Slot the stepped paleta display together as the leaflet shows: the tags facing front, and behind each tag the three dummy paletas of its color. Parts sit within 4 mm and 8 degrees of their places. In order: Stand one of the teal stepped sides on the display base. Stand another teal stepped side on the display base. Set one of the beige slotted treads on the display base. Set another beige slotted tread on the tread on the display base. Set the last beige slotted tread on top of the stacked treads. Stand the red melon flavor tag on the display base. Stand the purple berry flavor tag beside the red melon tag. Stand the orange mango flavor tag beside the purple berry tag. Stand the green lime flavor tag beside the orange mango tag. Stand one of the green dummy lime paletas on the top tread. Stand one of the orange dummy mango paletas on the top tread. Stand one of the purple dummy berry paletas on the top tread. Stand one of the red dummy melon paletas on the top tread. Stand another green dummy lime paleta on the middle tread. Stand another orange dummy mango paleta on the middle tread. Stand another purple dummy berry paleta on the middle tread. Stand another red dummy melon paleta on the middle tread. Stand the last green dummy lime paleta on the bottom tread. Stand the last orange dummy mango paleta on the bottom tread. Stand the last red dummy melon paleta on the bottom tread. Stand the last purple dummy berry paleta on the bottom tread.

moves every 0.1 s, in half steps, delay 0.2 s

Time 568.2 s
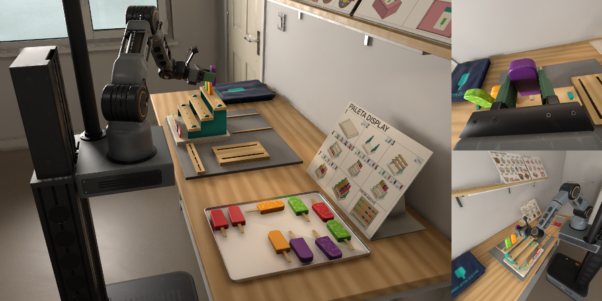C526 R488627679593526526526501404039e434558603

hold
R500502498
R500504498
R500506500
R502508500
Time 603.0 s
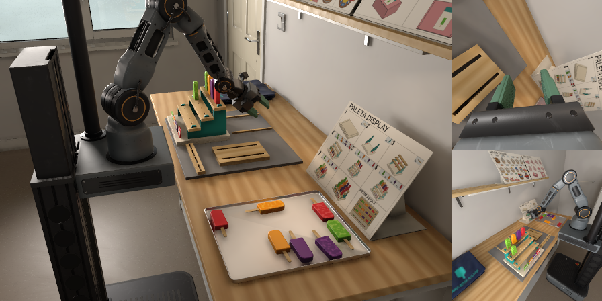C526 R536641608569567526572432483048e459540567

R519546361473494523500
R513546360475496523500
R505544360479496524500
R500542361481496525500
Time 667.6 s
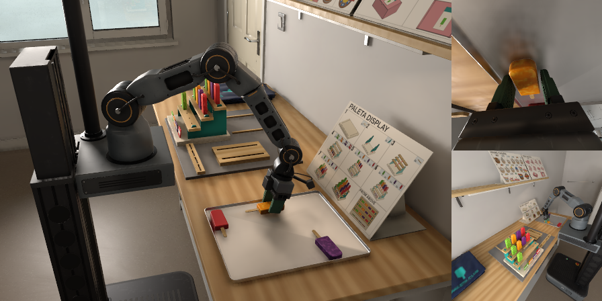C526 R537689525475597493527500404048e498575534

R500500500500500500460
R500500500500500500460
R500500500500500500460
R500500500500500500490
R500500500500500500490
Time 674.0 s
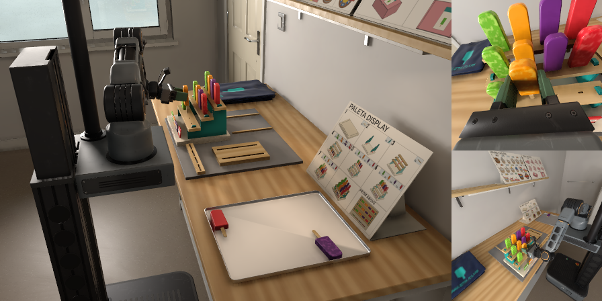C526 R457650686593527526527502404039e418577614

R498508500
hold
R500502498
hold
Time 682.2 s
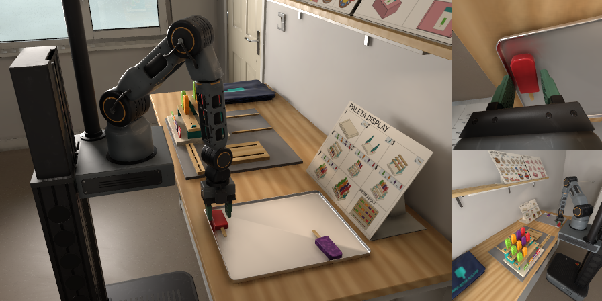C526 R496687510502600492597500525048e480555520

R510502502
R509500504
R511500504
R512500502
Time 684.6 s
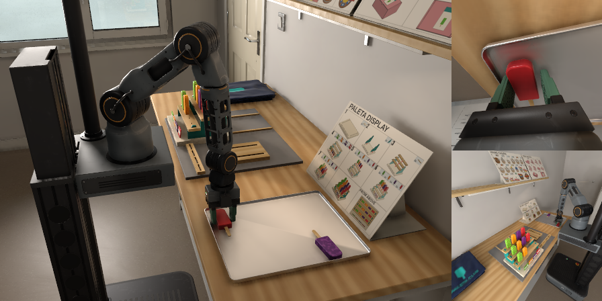C526 R500691510503600491597500525048e484558520

R500500500500500500460
R500500500500500500490
R500500500500500500490
R500500500500500500490
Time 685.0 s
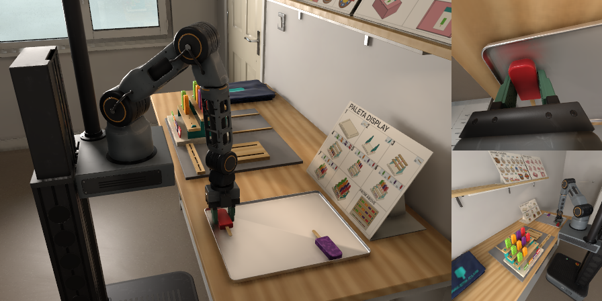C526 R500691510503600491597500525040e484558520

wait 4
R500482498496510499500
R500464498491518496500
R501466504493512496500
R504476511496502497500
R505484526500488498500
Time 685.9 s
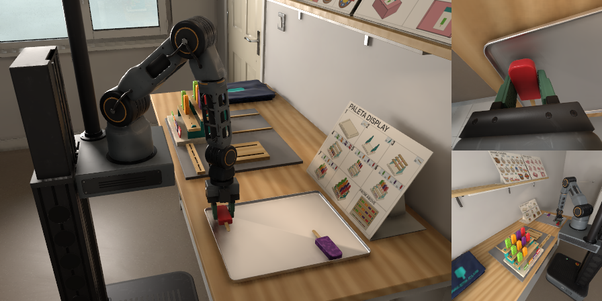C526 R500686510503599487599499517040e481555522

R508486540502476498500
R513486558500476498500
R516482573496482497500
R520476590491490494500
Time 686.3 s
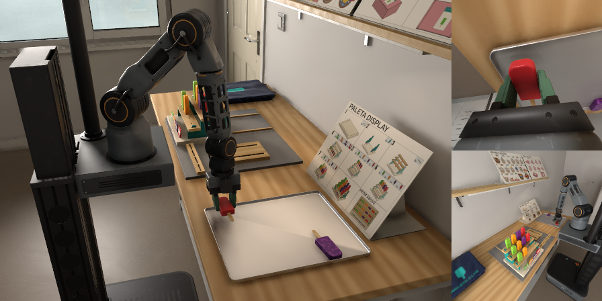C526 R501682517506599488596497528040e479551527

R525470607486498489500
R527468616485502485500
R529468618488504479500
R526466620492508472500
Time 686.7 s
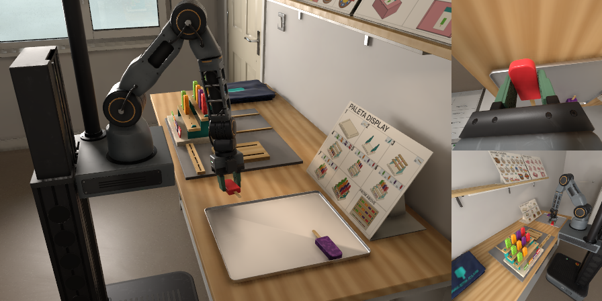C526 R506676539513597480594494534040e477547544

R524464621497510467500
R521462625502514462500
R517462624509518459500
R511460623515522456500
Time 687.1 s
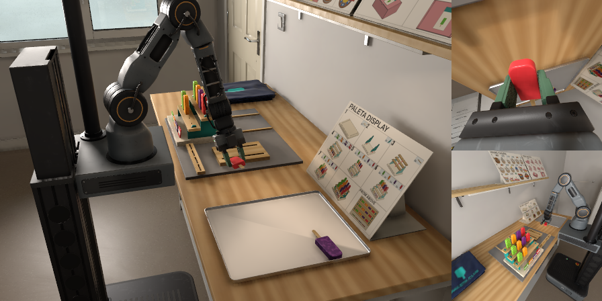C526 R511669566532591474593475528040e469545563

R505460622522524453500
R498458618528526453500
R492458615534526454500
R485460603538524457500
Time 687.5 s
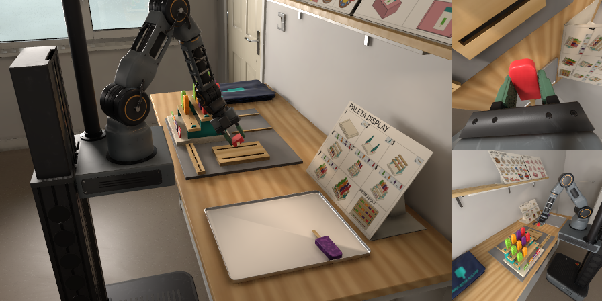C526 R513660594557579477582443506040e460545576

R476460597543522460500
R467460589547520463500
R463462580548518465500
R456464573548516467500
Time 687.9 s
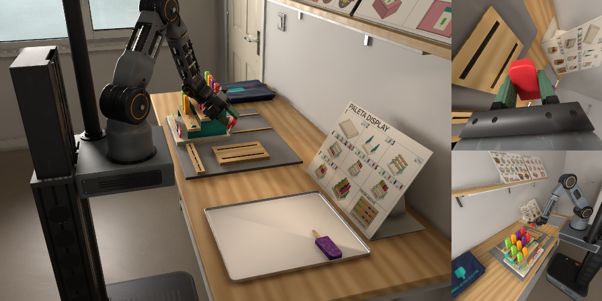C526 R508650617576564486559424473040e451546585

R452466562546512473500
R456472546541508478500
R462476533532504482500
R471484523523502488500
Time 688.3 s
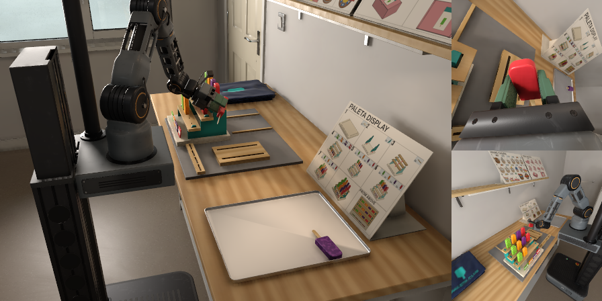C526 R498642632588548498537429440040e442547590

R474488519520502492500
R469486520524500491500
R460482526531500488500
R446478536542500486500
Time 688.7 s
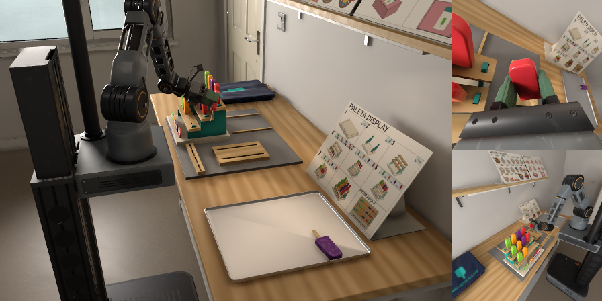C526 R491639637591540504530439427040e437547592

R438478544550498486500
R433484547556496485500
R435490548558496486500
R444504542551496490500
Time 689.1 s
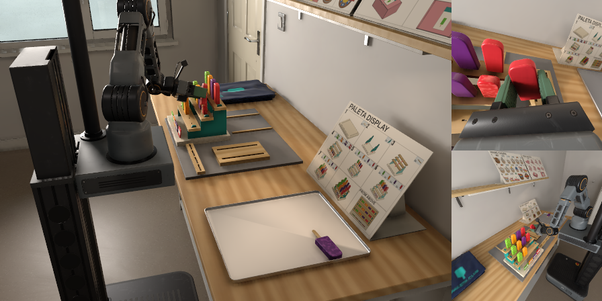C526 R478634645595527516526465410040e430548594

R455518538542496492500
R469536530530496494500
R481552525521498496500
R495552513
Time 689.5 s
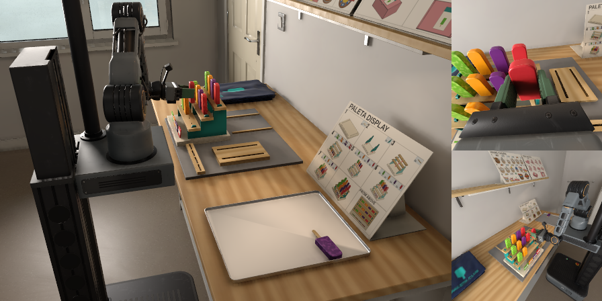C526 R467637654596512526527497404040e423555601

R503542507
R504522501498500500500
R502506500
hold
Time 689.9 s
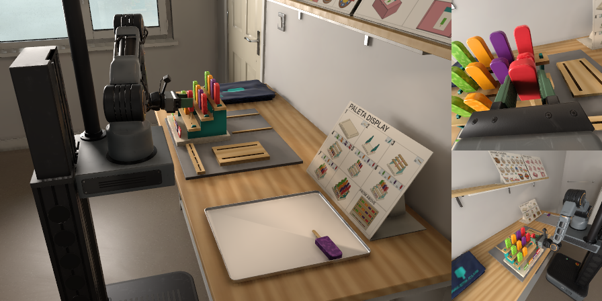C526 R466647657596510527527502404040e421565608

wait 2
R500504498
R500506498502500500500
R500508500
R500508500
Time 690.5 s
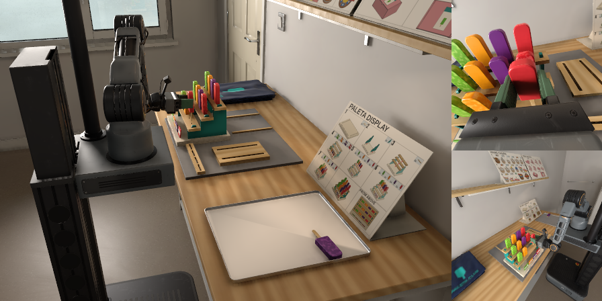C526 R466647657596510527527502404040e421566609

R500508498500502502500
R500506498
R500506500500500500500
R500506500
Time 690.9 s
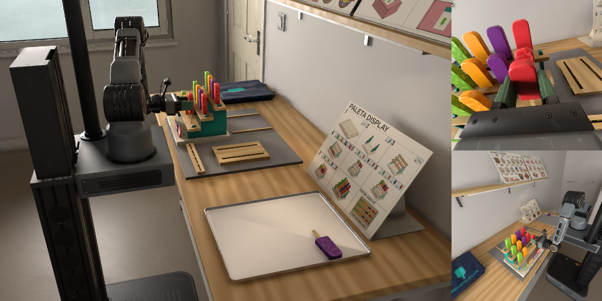C526 R466649657596510526526503404040e421567610

R500508500
R500508500
R500510500
R500510500
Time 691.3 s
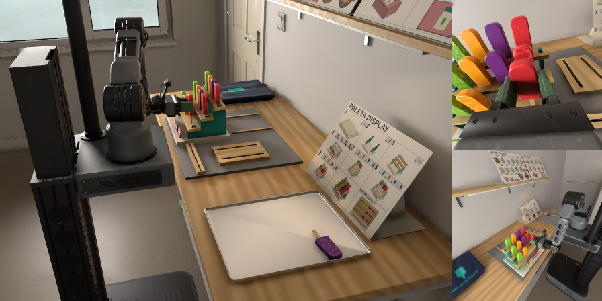C526 R466651657596510526526503404040e421569611

hold
hold
hold
R500512498
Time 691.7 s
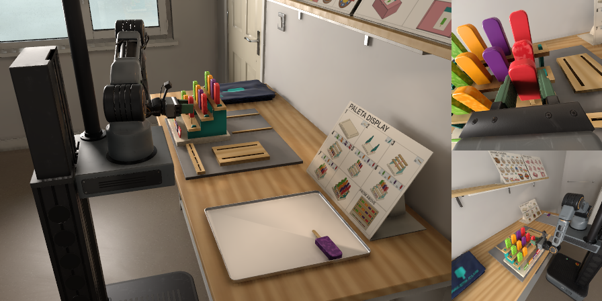C526 R466653657596510526526503404040e421570611

R500524498
R500530500
R500530500
R498524500
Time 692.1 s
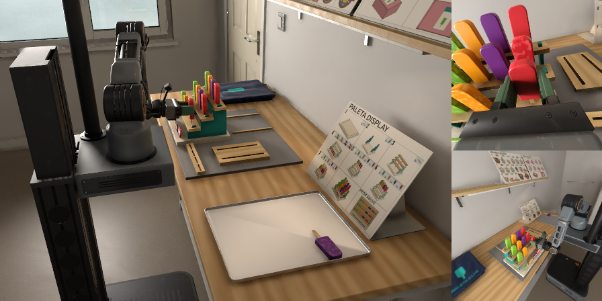C526 R466655657596510526526503404040e421572613

R498518500500500500510
R500508498500500500509
R500502498
hold
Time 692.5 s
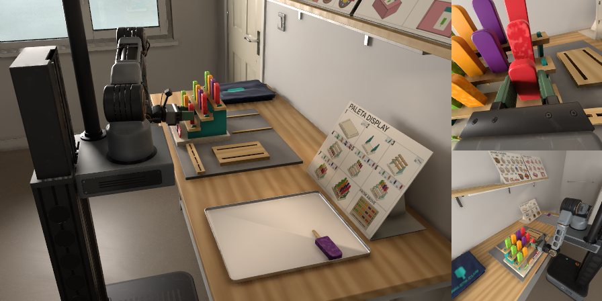C526 R466661657596510526526503403040e420577615

hold
hold
R496498499
R480494496
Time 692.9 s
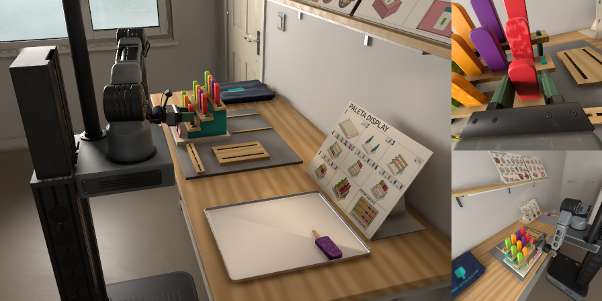C526 R466661657596510526526503403049e420577615

R465488491
R465476491
R475464493
R481448494
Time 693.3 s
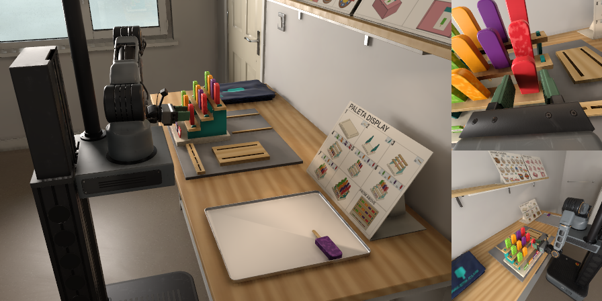C526 R460659656596510526526503404049e417576614

R485432495
R496428497499498504500
R511432498494496507500
R535438499486494509500
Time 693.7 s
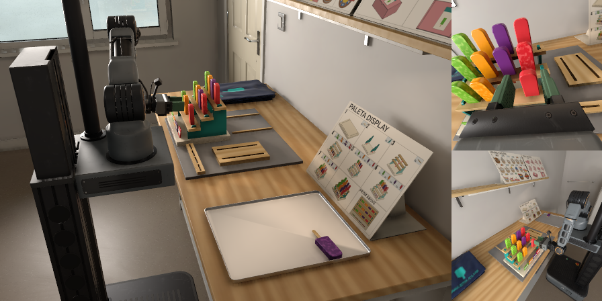C526 R456647655596511527527503404049e415566608

R555442501477492514500
R571448503472490515500
R579456502469488512500
R583462503467486512500
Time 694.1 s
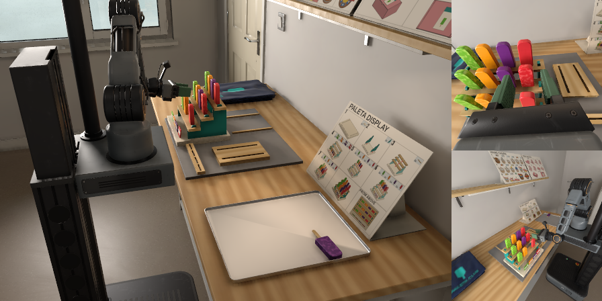C526 R465633655593523530532493406049e421552598

R585464505467484510500
R583466505470480506500
R585466505471478504500
R585464505471476502500
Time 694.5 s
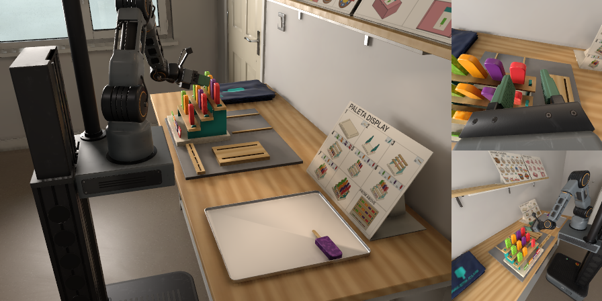C526 R484624656587537533544473414049e432543586

R581464505472476498500
R577466504475474495500
R576468506475472495500
R574470505477474493500
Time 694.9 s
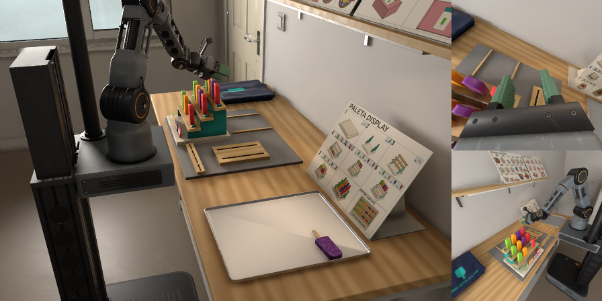C526 R502617657580545539558456432049e439539579

R571468504477474491500
R562472505480474490500
R554476503484476490500
R540482502488482491500
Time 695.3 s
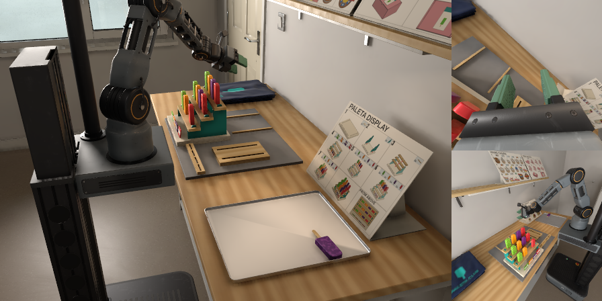C526 R519610658574548547567441454049e445538575

R528486502491490494500
R514494503496496497500
R504498501
hold
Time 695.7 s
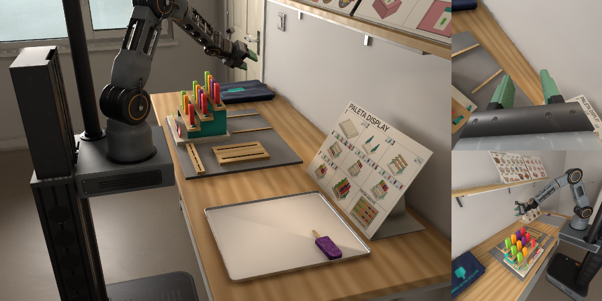C526 R527606658571548551567434468049e449539574

R498498500500500500500
R500500500
R500500500
hold
